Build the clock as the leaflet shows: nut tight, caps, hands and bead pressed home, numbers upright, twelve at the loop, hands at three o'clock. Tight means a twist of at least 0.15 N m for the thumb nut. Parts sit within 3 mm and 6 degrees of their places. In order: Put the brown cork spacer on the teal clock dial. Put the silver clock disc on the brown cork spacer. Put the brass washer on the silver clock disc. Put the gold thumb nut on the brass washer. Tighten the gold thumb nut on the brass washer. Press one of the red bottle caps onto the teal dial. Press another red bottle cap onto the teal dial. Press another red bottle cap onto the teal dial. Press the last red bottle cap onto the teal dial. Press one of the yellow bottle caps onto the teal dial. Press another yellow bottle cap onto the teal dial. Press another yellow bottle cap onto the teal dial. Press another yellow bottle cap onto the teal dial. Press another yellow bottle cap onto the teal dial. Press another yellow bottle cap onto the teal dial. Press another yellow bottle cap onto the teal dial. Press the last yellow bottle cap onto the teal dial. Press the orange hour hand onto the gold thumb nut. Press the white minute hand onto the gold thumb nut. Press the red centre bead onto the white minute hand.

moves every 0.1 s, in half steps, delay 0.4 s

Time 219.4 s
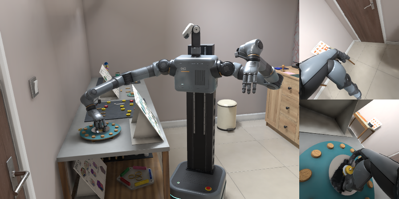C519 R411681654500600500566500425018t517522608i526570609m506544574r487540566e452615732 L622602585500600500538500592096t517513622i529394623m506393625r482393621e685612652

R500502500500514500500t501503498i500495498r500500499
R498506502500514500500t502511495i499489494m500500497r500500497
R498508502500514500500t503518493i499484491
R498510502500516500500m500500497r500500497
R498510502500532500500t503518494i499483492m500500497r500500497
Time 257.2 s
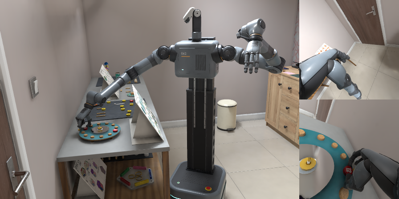C519 R384681661499600499434498425013t516526607i526566609m506545563r486543557e460609741 L623576586499600500539501592096t517513622i529394623m506393625r482393621e685587652

Rt501495500i501507500m500499503r500499502
Ri501508500m500499507r500499505
Ri501505500m500498507r500499505
R500498500i500501500m500500507r500499505
R500488500m500500505r500499505
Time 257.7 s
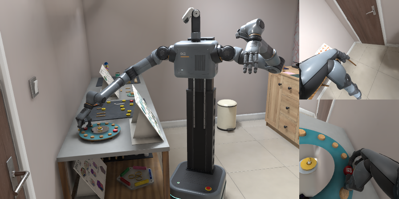C519 R384682661500600500434500424016t516523607i526568609m506545563r486543557e460609741 L622576585500600500538500592096t517513622i529394623m506393625r482393621e685587652

R500478506500498500500t500498500i500501500r500499504
R503468532500490500500r500499503
R507460564500482500500m500500501r500499502
R512456594500474500500
R517460609500468500500
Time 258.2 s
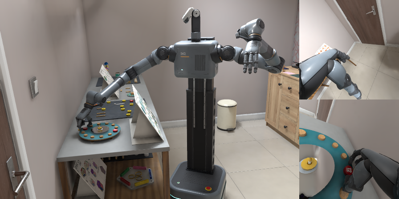C519 R384680661500600500435500424022t517520607i526573609m506543573r487541564e459607743 L622576585500600500538500592096t517513622i529394623m506393625r482393621e685587652

R521464615500464498500
R525468613502464498500
R527472615502464498500
R529476617502464498500
R531480619500462498500
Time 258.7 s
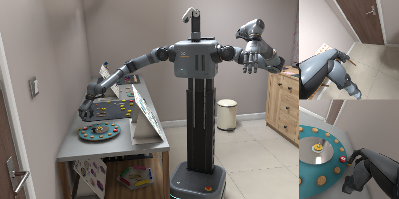C519 R386671680499600500449500414025t517518607i527575609m506543575r487540567e459596761 L622576585500600500539500592096t517513622i529394623m506393625r482393621e685587652

R535484619500462498500
R537490616502464498500
R541492616502464498500e536498542
R543496616502462498500e536496538
R545498614500462498500e536496534
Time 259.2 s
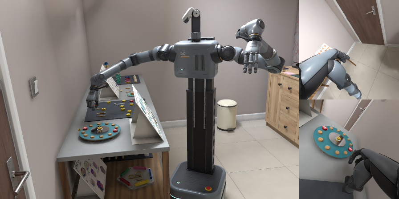C519 R394663713499600500483500401025t517518607i527575609m506543575r487540567e469589783 L622576585500600500538500592096t517513622i529394623m506393625r482393621e685587652

R549504614500462498500e533498531
R551506612502464498500
R553510612502464498500
R555514612502462498500e537520520
R559518609502462498500e541534516
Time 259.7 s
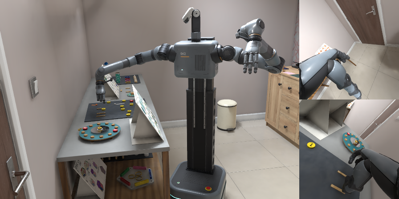C519 R405661743498600500517501401025t517518607i527575609m506543575r487540567e479589793 L622576585500600500539500592096t517513622i529394623m506393625r482393621e685587652

R561522605500464498500e541526516
R563526605500464498500
R565528603502464498500
R567530601502464498500
R566532597502466498500
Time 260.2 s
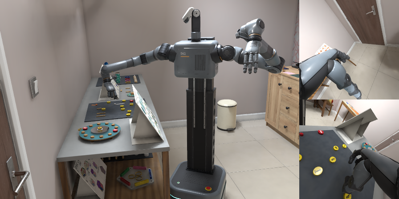C519 R420664772498600501549502413025t517518607i527575609m506543575r487540567e490593799 L622576585500600500538500592096t517513622i529394623m506393625r482393621e685587652

R568534593502466498500
R568536587502468500500
R557534574502472500500e523494511
R547530558502478500500
R528522535500486500500
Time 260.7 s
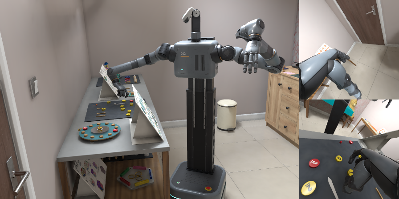C519 R435671796498600500572502431025t517518607i527575609m506543575r487540567e496593803 L622576585500600500539500592096t517513622i529394623m506393625r482393621e685587652

R517518519500492498500
R506510508
hold
hold
hold
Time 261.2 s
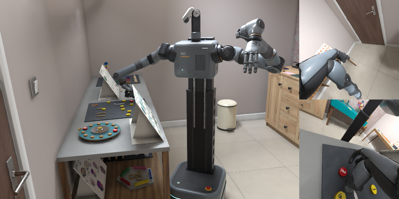C519 R449680814498600500586502450025t517518607i527575609m506543575r487540567e502593805 L622576585500600500539500592096t517513622i529394623m506393625r482393621e685587652

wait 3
R498508498
R498518494t501502500i500498500
R498524494t501504500i500496499r500500499
R498522498500500498500t500502500i500498500r500500501
R500514500t500504500i500495500r500500501
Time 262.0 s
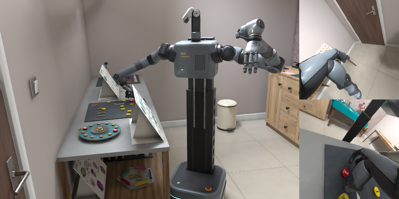C519 R449681815499600501587501450025t517518607i527575609m506543575r487540567e501594804 L622576585500600500538500592096t517513622i529394623m506393625r482393621e685587652

Rr500500501
Ri500495500
Rt500502500i500495500r500500499
Rt500502500i500495500
Rt500503500i500495500
